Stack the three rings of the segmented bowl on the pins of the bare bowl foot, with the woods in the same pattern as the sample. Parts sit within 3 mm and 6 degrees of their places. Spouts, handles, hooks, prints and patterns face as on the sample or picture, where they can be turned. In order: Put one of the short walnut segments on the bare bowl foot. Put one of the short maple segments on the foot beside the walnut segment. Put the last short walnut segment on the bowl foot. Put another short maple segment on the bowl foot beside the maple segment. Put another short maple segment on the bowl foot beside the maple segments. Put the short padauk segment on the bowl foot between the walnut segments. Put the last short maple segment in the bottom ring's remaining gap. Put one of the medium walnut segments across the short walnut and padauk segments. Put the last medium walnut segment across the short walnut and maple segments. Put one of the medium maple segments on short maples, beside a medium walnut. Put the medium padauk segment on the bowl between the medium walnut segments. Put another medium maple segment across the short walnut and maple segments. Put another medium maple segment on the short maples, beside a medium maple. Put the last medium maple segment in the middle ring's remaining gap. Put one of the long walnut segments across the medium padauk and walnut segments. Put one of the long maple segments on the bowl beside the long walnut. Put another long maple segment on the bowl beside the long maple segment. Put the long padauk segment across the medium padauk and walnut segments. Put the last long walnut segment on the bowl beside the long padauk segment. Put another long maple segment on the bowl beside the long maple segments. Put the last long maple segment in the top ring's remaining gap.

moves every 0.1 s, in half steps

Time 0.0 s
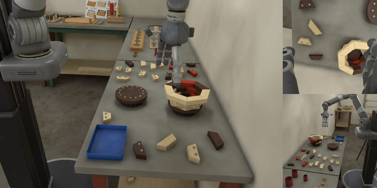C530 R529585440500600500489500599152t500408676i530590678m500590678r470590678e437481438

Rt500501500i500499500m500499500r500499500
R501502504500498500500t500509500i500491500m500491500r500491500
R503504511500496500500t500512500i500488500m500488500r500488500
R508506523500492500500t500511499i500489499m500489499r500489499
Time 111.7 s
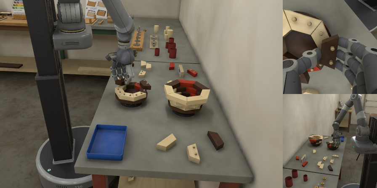C530 R480632514498600503440496580027t500471675i530523678m500522678r470522678e429480517

R499514499
hold
R500508500
R500502500
hold
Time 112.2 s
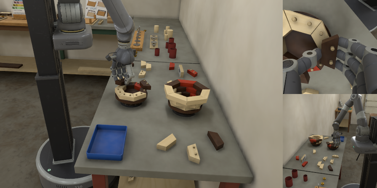C530 R480632514498600503440496580028t500471675i530523678m500522678r470522678e429480517

hold
R499502499t500520493i500489497m500488496r500488496
R499500499t500507498i500496499m500496499r500496499
R500498500t500499500i500501500m500501500r500501500
R500496500t500498500i500502500m500502500r500502500
R500488503t500497500i500503500m500503500r500503500
R503480509500496500500t500497500i500504500m500504500r500504500
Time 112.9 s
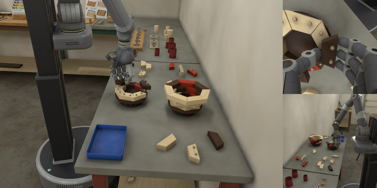C530 R480631514497600503440496580033t500468675i530525678m500525678r470524679e428479518

R506472527500488500500t500487500i500513500m500514500r500515500
R512468550500482500500t500486500
R517480573500474500500r500510499
R518496591500466500500t500498500e522494520
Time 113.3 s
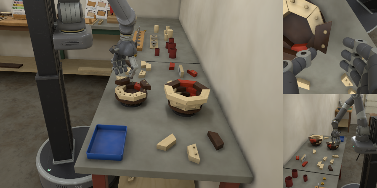C530 R483625524497600502430497571058t500456676i530537678m500537679r470537679e428476524

R516506598500464500500t500503501
R515512602500466497500t500504500
R510516603500466497500
R506516602500466500500t500501500
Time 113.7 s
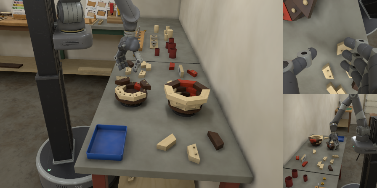C530 R486628547498600501413498549057t500459676i530538678m500539678r470538678e437475530

R503518602501466499500
R498522602501468499500
R492526602501468499500
R489528599501468499500
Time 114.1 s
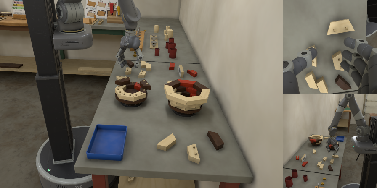C530 R485633570498600500403498525056t500459676i530538678m500539678r470538678e449478538

R487528590501468499500
R486528580500472500500
R489520555500482500500
R494512531501490499500e521512510
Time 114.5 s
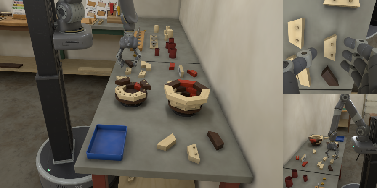C530 R483638587498600499400499505056t500459676i530538678m500539678r470538678e460481548

R497506511e509506497
R499502501501498501500e501502499
Re499500499
hold
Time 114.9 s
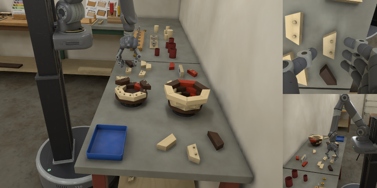C530 R482639588498600500400498503056t500459676i530538678m500539678r470538678e461482548

R499502499t500504500i500496500m500495500r500496500
R500514500t500505500i500495500m500494500r500495500
R501528501t500505500i500495500
R501538501t500505500i500495500m500494500r500495500
